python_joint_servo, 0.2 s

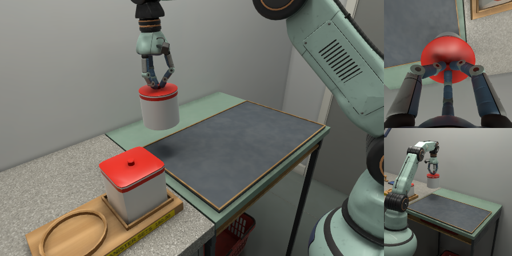R joints -15 31 56 -3 88 -32, 561 143 1165, -2 -2 -100, 68 73 -3, 9, tips 0 -13 145, 11 6 145, -10 6 145. Torso joints 284. Base. Camera -35 542 1393, 66 -59 -48, -68 -74 -3
arm.servo_j([-0.265, 0.541, 0.970, -0.047, 1.534, -0.552])
arm.gripper.move(0.009)
arm.move_thumb(0.000, -0.013, 0.145)
arm.move_index(0.011, 0.006, 0.145)
arm.move_middle(-0.010, 0.006, 0.145)
torso.move(0.284)
base.move(0.000, 0.000, 0.000)

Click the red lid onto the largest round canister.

arm.servo_j([-0.318, 0.536, 0.879, -0.052, 1.635, -0.504])
arm.gripper.move(0.012)
arm.move_thumb(0.000, 0.007, 0.133)
arm.move_index(-0.015, -0.008, 0.126)
arm.move_middle(0.015, -0.008, 0.126)
